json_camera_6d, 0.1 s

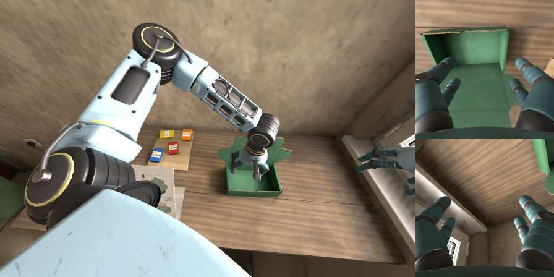R 498 101 428, 12 49 86, -80 -46 38, 98, tips 19 -56 131, 19 58 131, -19 57 131, -19 -57 131. L 147 107 571, 2 57 82, -100 -6 7, 84, tips 19 52 132, 19 -48 132, -19 -48 132, -19 50 132. Base. Head 40 50. Camera 705, 0 -64 -77
{"right": {"position": [0.498, 0.101, 0.428], "rotation": [-0.584, 0.737, -0.339, -0.802, -0.462, 0.378], "gripper": 0.098, "thumb": [0.019, -0.056, 0.131], "index": [0.019, 0.058, 0.131], "middle": [-0.019, 0.057, 0.131], "ring": [-0.019, -0.057, 0.131]}, "left": {"position": [0.147, 0.107, 0.571], "rotation": [-0.084, 0.817, -0.571, -0.996, -0.056, 0.065], "gripper": 0.084, "thumb": [0.019, 0.052, 0.132], "index": [0.019, -0.048, 0.132], "middle": [-0.019, -0.048, 0.132], "ring": [-0.019, 0.050, 0.132]}, "base": [0.000, 0.000, 0.000], "head": [0.697, 0.873]}

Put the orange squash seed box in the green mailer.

{"right": {"position": [0.498, 0.100, 0.428], "rotation": [-0.584, 0.738, -0.339, -0.802, -0.462, 0.379], "gripper": 0.090, "thumb": [0.019, -0.051, 0.131], "index": [0.019, 0.055, 0.131], "middle": [-0.019, 0.053, 0.131], "ring": [-0.019, -0.053, 0.131]}, "left": {"position": [0.076, 0.115, 0.602], "rotation": [-0.024, 0.808, -0.588, -1.000, -0.015, 0.020], "gripper": 0.076, "thumb": [0.019, 0.047, 0.132], "index": [0.019, -0.040, 0.132], "middle": [-0.019, -0.040, 0.132], "ring": [-0.019, 0.043, 0.132]}, "base": [0.000, 0.000, 0.000], "head": [0.695, 0.873]}
